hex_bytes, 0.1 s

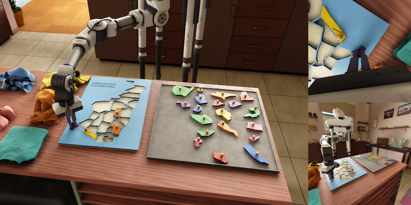R -358 817 836, 0 100 0, -83 0 -56, 9. Base. Camera 1631, 0 64 77, 100 -1 0

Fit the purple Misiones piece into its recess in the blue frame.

80080181480E7FC800FF3800800800
